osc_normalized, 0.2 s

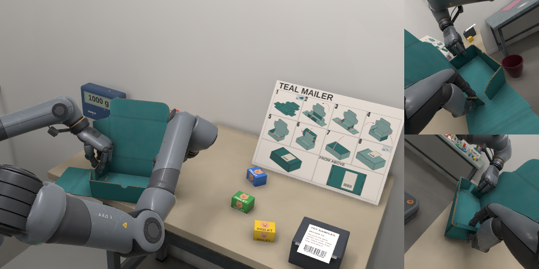R 617 -179 55, -1 -2 -100, 5 100 -2, 0, tips 17 41 120, 25 59 122, 6 44 72, -13 40 64. L 586 49 38, -4 -7 -100, -33 94 -5, 0, tips 10 -38 122, 23 -47 124, 6 -45 63, -14 -43 57. Base. Camera -275 -765 801, 78 41 -48, 49 -87 5

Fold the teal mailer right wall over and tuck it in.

[0.000, 0.005, -0.010, 0.022, -0.003, 0.008, 1.00, 0.002, 0.016, -0.009, -0.005, -0.016, -0.011, 0.000, 0.001, -0.020, 0.000, 0.000, -0.017, 0.000, 0.000, 0.000, 0.000, 0.000, 0.000, 1.00, 0.000, 0.000, 0.000, 0.000, 0.000, 0.000, 0.000, 0.000, 0.000, 0.000, 0.000, 0.000, 0.000, 0.000, 0.000]
